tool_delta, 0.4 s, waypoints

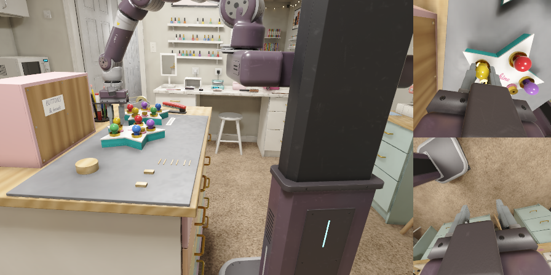R 511 170 1048, 0 100 0, 13 0 99, 63. L -348 273 910, 0 100 0, 100 0 9, 29. Base. Camera 348, 1 35 94, 100 -2 0

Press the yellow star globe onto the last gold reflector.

R500500500500500500500 L500500502500500500512 B500500500
